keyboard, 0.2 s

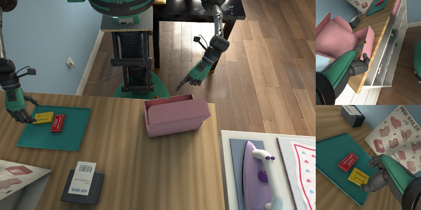R -587 668 328, 1 100 -1, 15 -1 -99, 68, tips 15 5 124, 21 88 125, 4 88 125, -13 89 122, -28 89 109. L 159 674 489, -2 100 -1, 73 2 69, 0, tips 32 -83 88, 27 -144 97, 5 -40 64, -10 -37 59, -21 -38 54. Base. Camera 1551, -2 88 47, 100 2 0

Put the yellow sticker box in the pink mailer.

R> f1
